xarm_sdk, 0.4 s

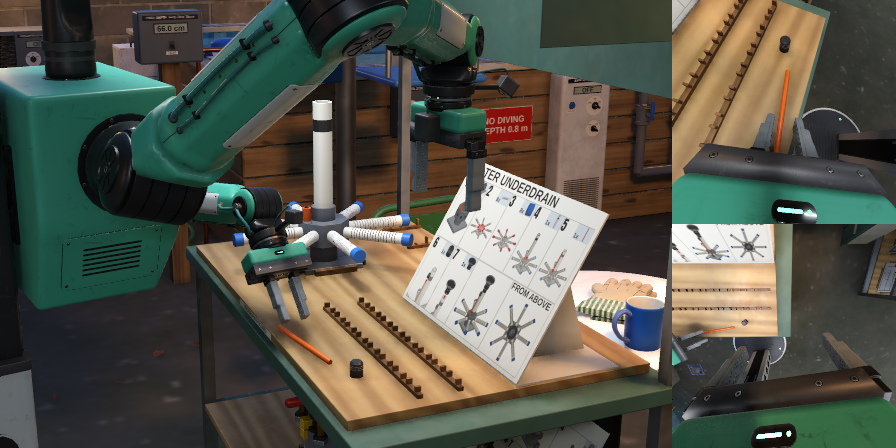R 459 -351 355, 0 0 -100, 0 -100 0, 110. L 408 1 70, -1 -64 -77, -100 1 0, 28. Base. Camera -359 -1407 698, 50 82 -28, 85 -52 -1
right.set_servo_cartesian([459.3, -350.7, 354.8, -179.9, 0.1, 0.0])
right.set_gripper_position(850)
left.set_servo_cartesian([408.1, 1.2, 69.6, 179.7, -39.7, -90.4])
left.set_gripper_position(217)
base.move(0.0, 0.0, 0.0)

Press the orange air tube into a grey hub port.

right.set_servo_cartesian([459.4, -350.8, 354.7, -179.9, 0.1, 0.0])
left.set_servo_cartesian([408.1, -14.8, 50.9, 179.6, -39.7, -90.3])
base.move(-0.1, 0.0, 0.0)
